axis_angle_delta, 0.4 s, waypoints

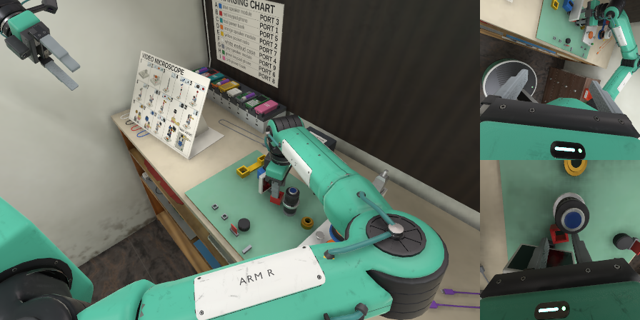R 612 -294 68, 0 0 -100, -100 -6 0, 41. L 405 145 406, 13 -64 -76, -17 -77 62, 110. Camera 132 -470 651, 62 40 -68, 52 -85 -3

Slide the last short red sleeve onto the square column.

right position: 0.2 0.1 -2.9; rotation: 0.27 -0.92 0.27 0.3
left position: 0.0 0.0 0.0
